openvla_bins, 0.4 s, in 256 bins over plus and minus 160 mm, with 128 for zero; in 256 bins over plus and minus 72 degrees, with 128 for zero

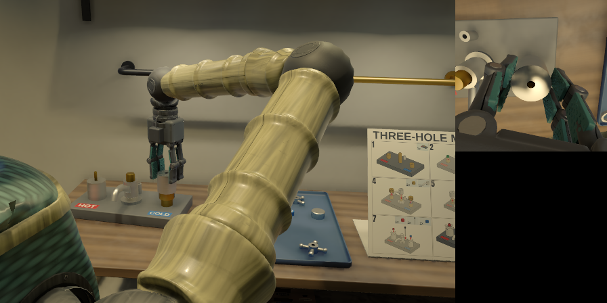R -159 55 1181, -2 95 30, 87 17 -47, 47. Base. Camera 536, 2 -95 -30

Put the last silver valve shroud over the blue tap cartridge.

127 135 131 128 128 128 86 128 128 128
